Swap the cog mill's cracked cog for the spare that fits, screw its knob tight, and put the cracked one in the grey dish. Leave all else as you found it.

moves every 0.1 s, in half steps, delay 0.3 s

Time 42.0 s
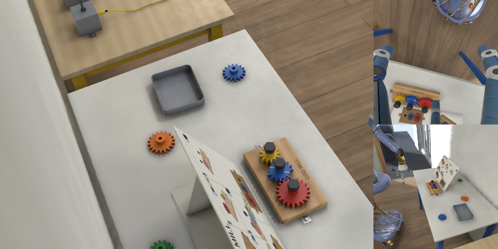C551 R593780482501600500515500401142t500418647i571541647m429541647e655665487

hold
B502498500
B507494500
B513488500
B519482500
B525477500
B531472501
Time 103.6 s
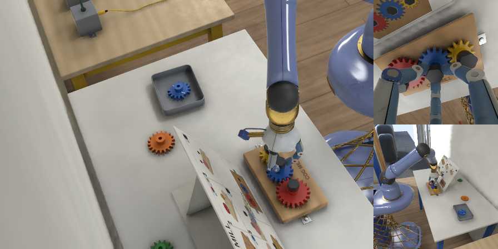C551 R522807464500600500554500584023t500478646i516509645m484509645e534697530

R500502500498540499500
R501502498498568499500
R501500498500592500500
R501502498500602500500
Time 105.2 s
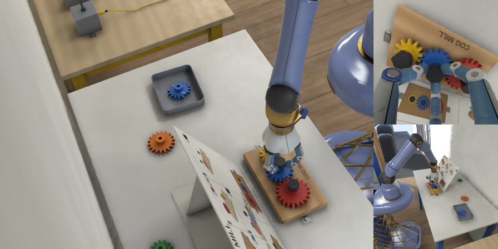C551 R522808464500600500519500402023t500479645i516509645m484509645e548686514

R499502502500606500500
R499502502498606499500
R499502502498604499500
R499502502500604500500
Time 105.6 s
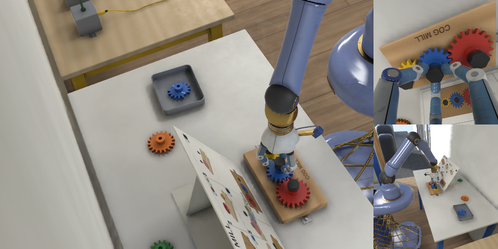C551 R522808464500600500443500418023t500479646i517509645m484509645e553684508

R499502502500604500500
R499502502498604499500
R501502503498606499500
R501502503500606500500i482493491
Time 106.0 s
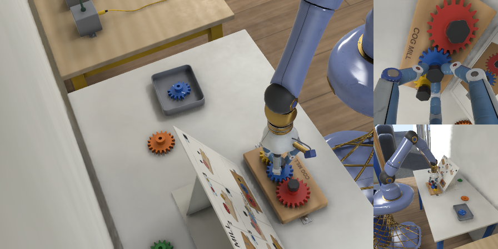C551 R521808464500600500401500483023t500479646i517509645m484509645e558683503

R502502501500604500500
R502502501500604500500
R502502501500604500500
R502502501500604500500
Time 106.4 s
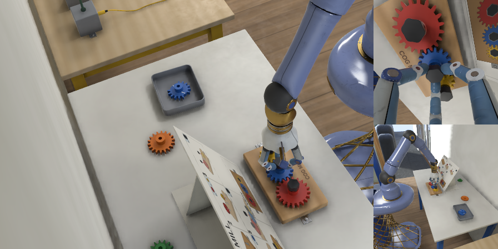C551 R522808464500600500419500559023t500478646i517509645m484509645e563683498

R502502501500604500500
R500502500500604500500
R500502500500604500500
R501502498500604500500
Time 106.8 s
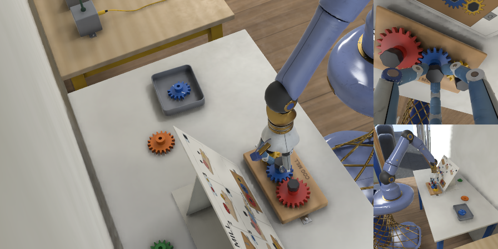C551 R522807464500600500486500599023t500479646i516509645m484509645e568684493

R501502498500602500500t500511496i487494494m513491493e520512477
R501502498501582498500t500503499i496498498m505497498
R500502500501558498500t500499500i501500500m499500500
R500502500500532500500t500499500m499500500e514508485
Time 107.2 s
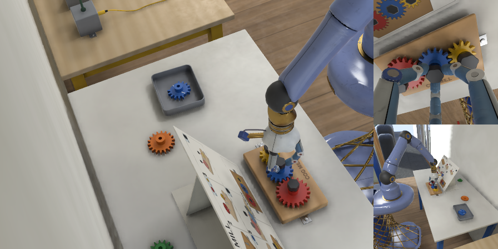C551 R522807464500600500561500579023t500479646i516510645m483509646e574686487

Rt500498500i501501500m498500500
Rt500497500i501501500m498500500
Ri502502500m498501500
R500500500500496500500t500499500
